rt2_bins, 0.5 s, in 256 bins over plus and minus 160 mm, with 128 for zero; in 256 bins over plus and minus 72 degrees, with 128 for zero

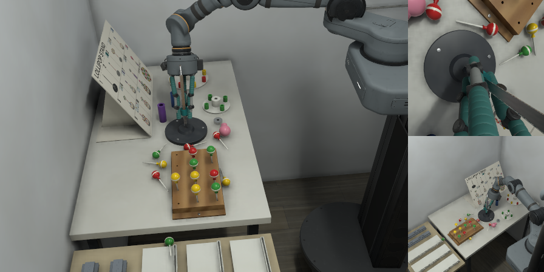R 665 -46 79, -1 40 -92, -3 92 40, 27. Base. Camera 512 1086 906, 6 -77 -63, -100 -4 -4

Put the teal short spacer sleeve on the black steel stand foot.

0 128 128 105 128 128 128 209 128 128 128
